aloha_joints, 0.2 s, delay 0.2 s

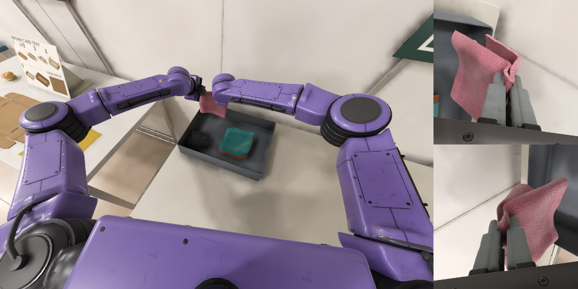R joints 103 5 69 72 -99 -67 13, 679 47 1035, 71 6 -70, -70 7 -71, 11. L joints 94 42 82 91 -101 -56 -24, 689 146 1035, 68 -21 -71, 71 -8 70, 9. Torso joints 783. Base. Head 7 57. Camera 119 9 1485, 54 6 -84, 12 -99 0
[1.646, 0.737, 1.429, 1.585, -1.767, -0.974, -0.421, 0.09, 1.802, 0.085, 1.202, 1.261, -1.720, -1.166, 0.230, 0.12, 0.783, 0.000, 0.000, 0.000, 0.121, 0.999]

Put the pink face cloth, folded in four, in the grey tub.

[1.619, 0.711, 1.440, 1.507, -1.692, -0.882, -0.640, 0.05, 1.808, 0.052, 1.173, 1.246, -1.697, -1.245, 0.371, 0.06, 0.783, 0.000, 0.000, 0.000, 0.120, 0.999]
